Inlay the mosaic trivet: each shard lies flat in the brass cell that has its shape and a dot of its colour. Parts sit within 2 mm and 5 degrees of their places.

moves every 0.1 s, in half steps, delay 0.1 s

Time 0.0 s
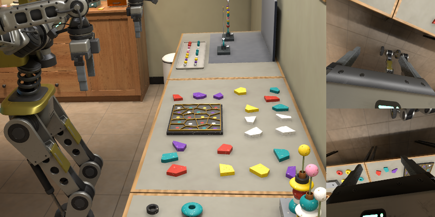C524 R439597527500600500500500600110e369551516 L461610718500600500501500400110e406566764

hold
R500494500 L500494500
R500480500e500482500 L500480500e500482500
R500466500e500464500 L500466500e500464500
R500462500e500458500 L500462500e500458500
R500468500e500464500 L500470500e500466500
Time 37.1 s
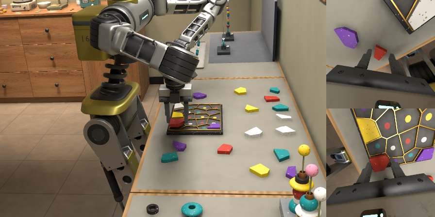C524 R501655574500600500599500490050e505580505 L501659645490597524409500459050e545573685

R499514498 L500508500e497512505
R498514501 L500516500e496522507
R498510501 L500512500e497516505
R500504500500500500510 L500504500500500500476
R500502500500500500506 L500502500
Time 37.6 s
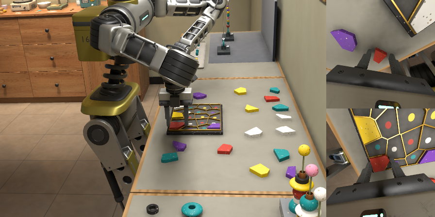C524 R500658574500600500599500490050e505583505 L502661645490597524409500459050e544577686

R500500500
hold
R500496500 L500498500
R500482500 L500482500
R504466499500500500515 L500466500500496500500
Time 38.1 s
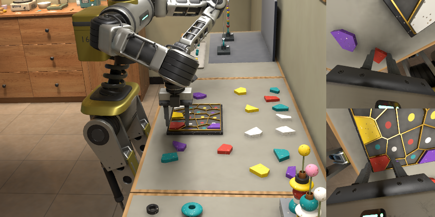C524 R500657574500600500599500490056e505583505 L502660645490597524409500459034e544577686

R518462497500496500500 L508466492500476500500
R535466492500492500500 L516472483501452502500
R559478488500488500500 L530468473500424500500
R575488485500484500500 L538462466500400500500
R581496486500484500500 L541474461500390500500e480488547
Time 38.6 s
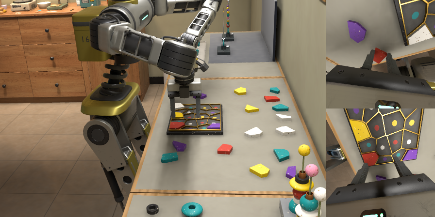C524 R510649572500600500600500497071e504575503 L506651640481597517436500423034e542572693

R582500483500484500500 L543490461500390500500e483496534
R582500483500482500500 L545498460500390500500e483506530
R581500484499482498500 L547498460499390498500e484510525
R581498486499484498500 L547500460499390498500e489504520
R581500484500484500500 L549502461498390501500
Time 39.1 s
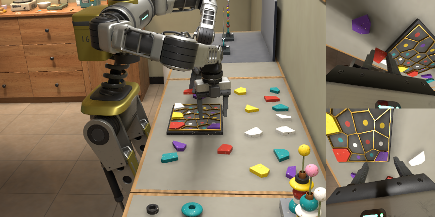C524 R533649567500600500599500513071e505572504 L519648629476597491536500407034e537572702

R582500483500482500500 L552502463498390501500
R583502485499482498500 L552504463500390500500
R581518484499482498500 L552514465500388500500
R577532485499484498500 L551522467500392500500e511522478
R563530487499488498500 L541520474500414500500
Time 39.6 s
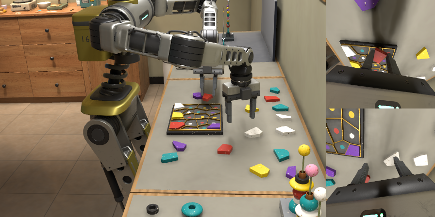C524 R555651563500600500596500529071e510573510 L533651619496597474599500485034e537576703

R541522491500490500500 L526514482500442500500
R520510497 L512508492500470500500
R506504500
hold
L500500500500500500500
R499502498
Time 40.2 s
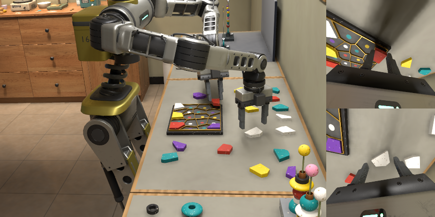C524 R563655561500600500594500535071e514577515 L538653616505597475598500522034e538580699

R499514498 L500506500
R498526499 L500512500500502500500
R498528501 L500516500
R500522500 L500516500
R500512500 L500510500
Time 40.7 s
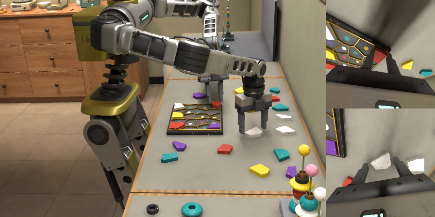C524 R563660561500600500594500535071e513579515 L538656616505597475598500521034e538581699

R500506500499500498476 L500504500500500500510
L500502500500500500507
hold
hold
R500496500 L500496500
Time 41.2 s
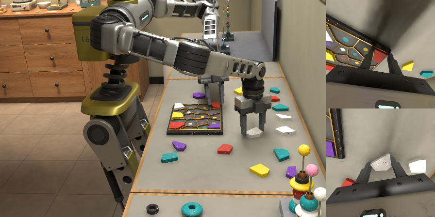C524 R563661561500600500594500535056e514580516 L538657616505597475598500521041e538582698

R500482500 L500482500
R498466501500504500500e500474494 L502466501500498500526
R485460506500520500500 L510468499502486499500
R466464514501542502500 L522476498504470501500
R446464521501566502500 L536480494507452504500
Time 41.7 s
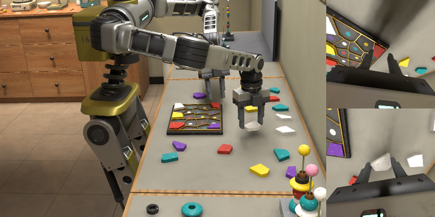C524 R561655562500600500597500524056e513576514 L540651616507597476596500528046e538580699

R432462525500586500500 L546484495510436506500e517490466
R425476529500594500500 L551490496510432506500
R425492529502596499500 L549498497508432508500
R425502529502596501500 L548502495507430509500
R425502529501596502500 L548502495507430509500
